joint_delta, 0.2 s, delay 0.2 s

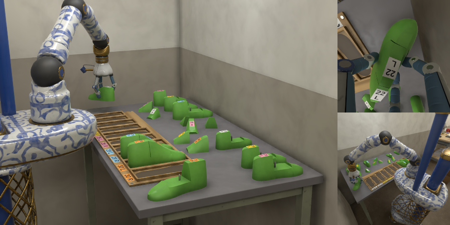R joints -50 48 0 78 0 53 20, 419 435 938, 1 2 -100, 86 51 2, 40, tips 0 -38 147, 18 15 147, -18 15 147. Torso joints 589. Base. Camera -328 -1631 1456, 45 85 -27, 88 -47 -2

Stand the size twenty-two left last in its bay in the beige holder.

R434448398606569456840485t500517495i497488497m505488496
